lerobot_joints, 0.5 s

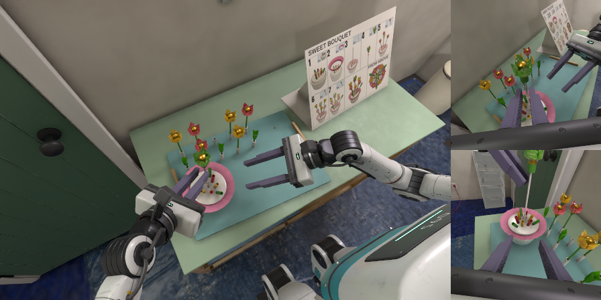R joints 24 9 -44 117 -144 70 -8, 424 125 136, 35 75 -56, 91 -42 0, 60. L joints 31 96 -39 124 -57 31 -42, 453 259 222, 52 -63 -58, -77 -64 -1, 16. Torso joints 354. Camera 224 293 765, 43 -20 -88, -46 -89 -2
{"right_j1.pos": 23.6, "right_j2.pos": 9.0, "right_j3.pos": -43.6, "right_j4.pos": 117.0, "right_j5.pos": -144.3, "right_j6.pos": 70.0, "right_j7.pos": -7.7, "right_grip.pos": 47, "left_j1.pos": 30.6, "left_j2.pos": 96.3, "left_j3.pos": -39.4, "left_j4.pos": 123.5, "left_j5.pos": -57.1, "left_j6.pos": 31.2, "left_j7.pos": -41.7, "left_grip.pos": 12, "t1.pos": 353.7}

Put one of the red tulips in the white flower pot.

{"right_j1.pos": 23.6, "right_j2.pos": 9.1, "right_j3.pos": -43.5, "right_j4.pos": 117.1, "right_j5.pos": -144.3, "right_j6.pos": 70.1, "right_j7.pos": -7.7, "right_grip.pos": 47, "left_j1.pos": 49.5, "left_j2.pos": 73.9, "left_j3.pos": -38.3, "left_j4.pos": 96.8, "left_j5.pos": -65.5, "left_j6.pos": 69.4, "left_j7.pos": -49.3, "left_grip.pos": 39, "t1.pos": 353.0}
